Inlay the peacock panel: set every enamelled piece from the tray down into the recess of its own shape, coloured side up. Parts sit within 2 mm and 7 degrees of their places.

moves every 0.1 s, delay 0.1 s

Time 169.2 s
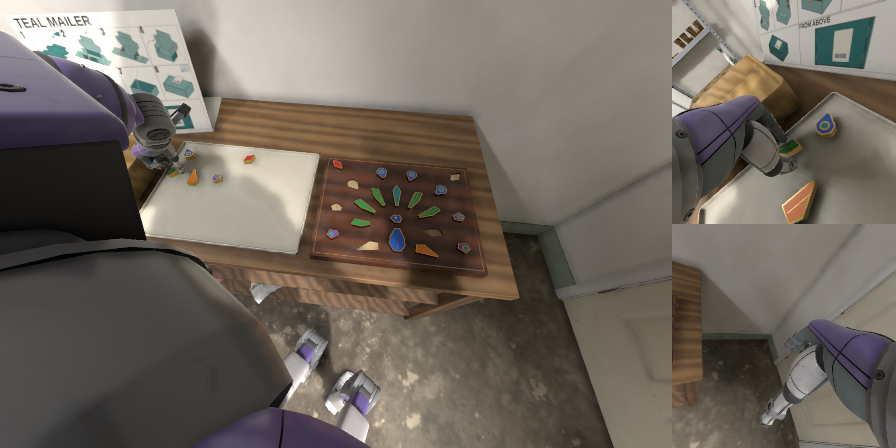C561 R619545244500600501572499569096t515488623i521606624m504606625r487607622e599524156 L381624360500600500595500470015t515475625i515432626m507457574r490460566e391525299 E537562

L500500500500499500500
hold
hold
Lt500495500i501506500
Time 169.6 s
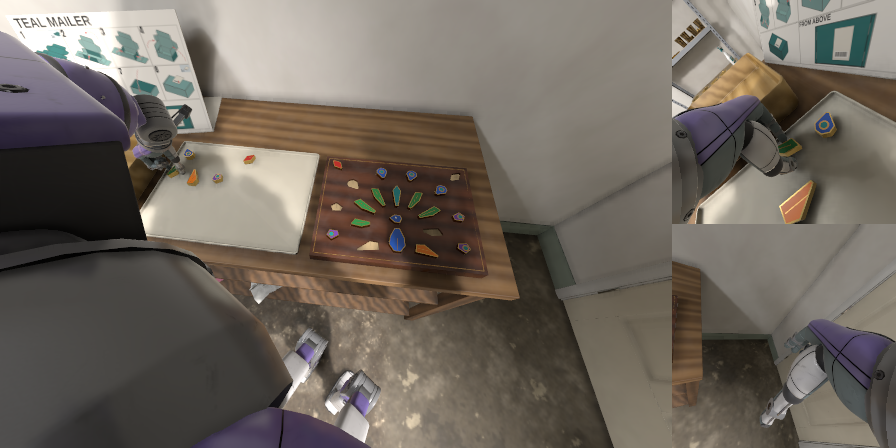C561 R619545244500600501572499569096t515488623i521606624m504606625r487607622e599524156 L381625360500600500596500471015t515475625i515432626m507457574r490460566e391525300 E537562

Lt500494500i501507500
Li501507500
Lt500495500i500500499
Lt499495500
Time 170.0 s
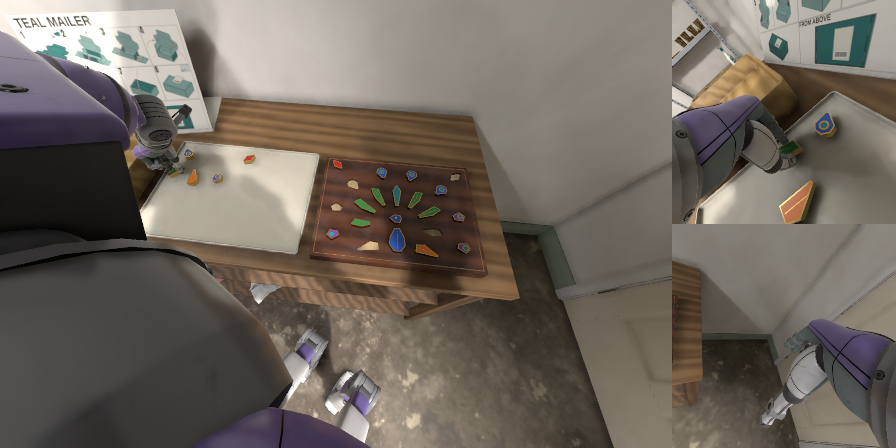C561 R619545244500600501572499569096t515488623i521606624m504606625r487607622e599524156 L381625361500600500596500471007t515469625i516437626m507457574r490460566e391525300 E537562

Lt500498499i500506499
Lt501493497i502515497m500500498r500500498
Lt501487495i503521494m500500497r500500497
Lt502482494i503519493m500500497
